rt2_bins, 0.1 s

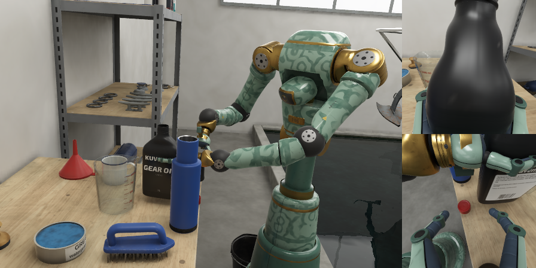R 349 -176 117, 66 40 -64, 52 -85 0, 52, tips 0 -32 97, 0 31 97. L 460 -203 150, 57 -82 -5, -82 -57 0, 50, tips 0 30 97, 0 -30 98. Camera 1040 547 520, -67 -68 -30, -73 68 6

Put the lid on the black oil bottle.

0 128 131 115 128 128 131 93 128 128 128 128 128 128 128 128 128 128 128 128 149 128 128 128 128 128 128
